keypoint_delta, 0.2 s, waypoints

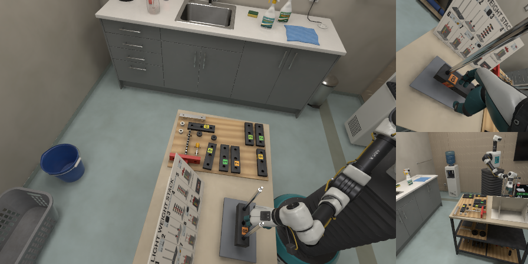R 310 899 204, 17 98 6, -97 16 19, 46, tips 15 18 124, 24 80 126, 6 79 125, -10 40 65, -22 39 58. Base. Camera 1048, 6 80 60, 100 -7 0

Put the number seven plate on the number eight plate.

R518506515539481491529504496t500494500i501502500m500503500r500500501l500500501 B500500500
